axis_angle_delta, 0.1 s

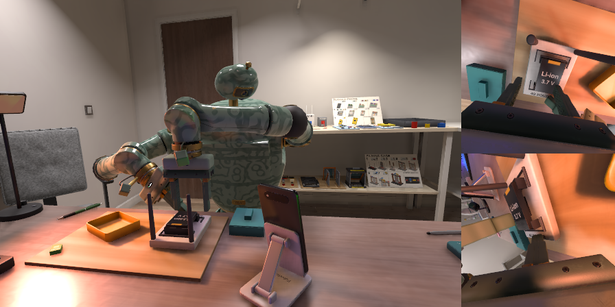R 582 -78 42, 14 75 -65, -11 -64 -76, 0. L 636 -32 79, -1 0 -100, 0 -100 0, 64. Base. Camera 1174 176 301, -97 -19 -17, -19 98 -4

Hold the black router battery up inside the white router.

right position: 0.0 0.0 -1.1; rotation: -0.85 0.52 0.11 1.5
left position: 1.3 -1.9 -0.5; rotation: -0.33 -0.94 -0.04 0.5
base: 0.0 0.0 0.0
